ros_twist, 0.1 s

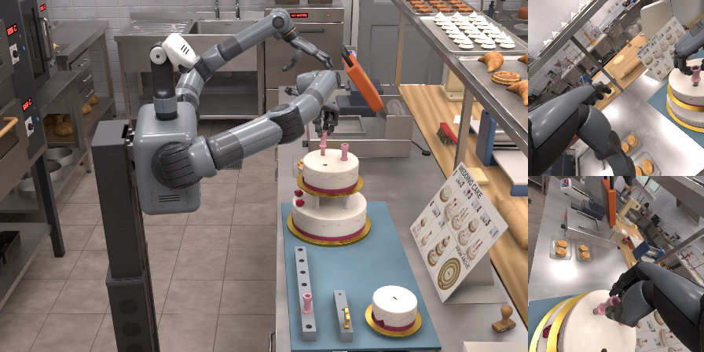R 556 249 356, 0 -1 -100, 76 65 -1, 15, tips 17 28 124, 25 61 125, 6 59 124, -14 43 57. L 545 512 482, 0 0 -100, -96 27 0, 96, tips 17 37 106, 32 -130 106, 6 -131 107, -20 -130 104. Base. Camera 148 -1612 1138, 10 89 -45, 99 -12 -2

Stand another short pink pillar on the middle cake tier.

right_twist: {linear: {x: 0.001, y: 0.003, z: -0.057}, angular: {x: 0.00, y: 0.00, z: 0.00}}
right_gripper: {position: 0.000}
right_thumb: {thumb_x: 0.000, thumb_y: 0.000, thumb_z: 0.000}
right_index: {index_x: 0.000, index_y: 0.000, index_z: 0.000}
right_middle: {middle_x: 0.000, middle_y: 0.000, middle_z: 0.000}
right_ring: {ring_x: 0.000, ring_y: 0.000, ring_z: 0.000}
left_twist: {linear: {x: 0.000, y: 0.000, z: 0.000}, angular: {x: 0.00, y: 0.00, z: 0.00}}
left_gripper: {position: 0.096}
left_thumb: {thumb_x: 0.000, thumb_y: 0.000, thumb_z: 0.000}
left_index: {index_x: 0.000, index_y: 0.000, index_z: 0.000}
left_middle: {middle_x: 0.000, middle_y: 0.000, middle_z: 0.000}
left_ring: {ring_x: 0.000, ring_y: 0.000, ring_z: 0.000}
cmd_vel: {linear: {x: 0.000, y: 0.000}, angular: {z: 0.00}}
